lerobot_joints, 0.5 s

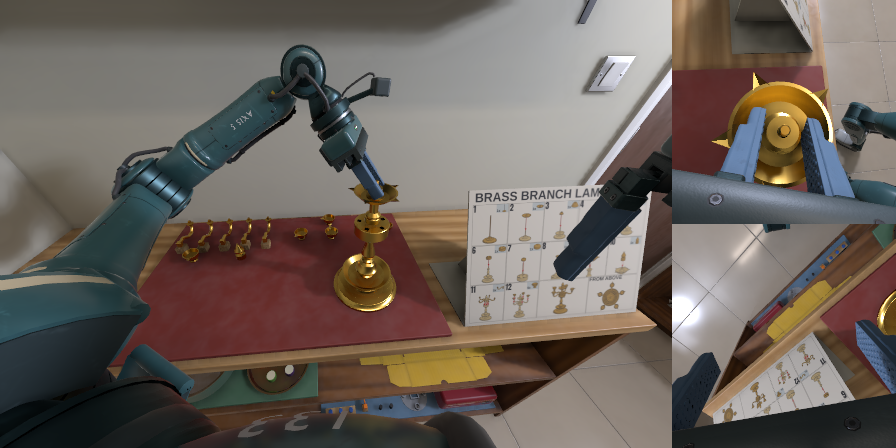R joints 139 43 -100 115 -48 97 -108, 319 -148 343, 0 0 -100, 0 100 0, 110. L joints 84 47 -55 102 -76 87 -18, 471 132 296, 16 -56 -81, -97 -26 0, 30. Torso joints 347. Base. Head 26 37. Camera 107 38 489, 72 35 -60, 44 -90 0
{"right_j1.pos": 138.7, "right_j2.pos": 42.7, "right_j3.pos": -100.0, "right_j4.pos": 114.8, "right_j5.pos": -48.0, "right_j6.pos": 96.9, "right_j7.pos": -108.5, "right_grip.pos": 100, "left_j1.pos": 84.0, "left_j2.pos": 47.4, "left_j3.pos": -55.0, "left_j4.pos": 102.2, "left_j5.pos": -75.7, "left_j6.pos": 86.8, "left_j7.pos": -17.9, "left_grip.pos": 28, "t1.pos": 347.2, "forward.pos": 0.0, "left.pos": 0.0, "turn_left.pos": 0.0, "pan.pos": 25.8, "tilt.pos": 37.2}

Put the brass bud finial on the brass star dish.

{"right_j1.pos": 138.7, "right_j2.pos": 42.7, "right_j3.pos": -99.9, "right_j4.pos": 114.8, "right_j5.pos": -48.0, "right_j6.pos": 96.9, "right_j7.pos": -108.5, "right_grip.pos": 100, "left_j1.pos": 84.6, "left_j2.pos": 49.0, "left_j3.pos": -54.0, "left_j4.pos": 102.1, "left_j5.pos": -74.2, "left_j6.pos": 88.2, "left_j7.pos": -18.7, "left_grip.pos": 32, "t1.pos": 347.2, "forward.pos": -0.1, "left.pos": -0.1, "turn_left.pos": 0.0, "pan.pos": 25.8, "tilt.pos": 37.2}
